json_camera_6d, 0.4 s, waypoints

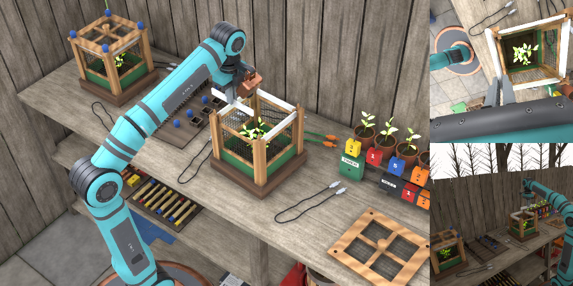R 54 -140 1711, 8 72 69, 70 -53 48, 7. Base. Camera 2298, -9 -72 -69
{"arm": {"position": [0.054, -0.140, 1.711], "rotation": [-0.711, -0.445, 0.545, 0.699, -0.531, 0.478], "gripper": 0.007}, "base": [0.000, 0.000, 0.000]}

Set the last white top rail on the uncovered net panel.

{"arm": {"position": [0.068, -0.084, 1.756], "rotation": [-0.709, -0.440, 0.551, 0.700, -0.533, 0.476], "gripper": 0.000}, "base": [0.000, 0.000, 0.000]}
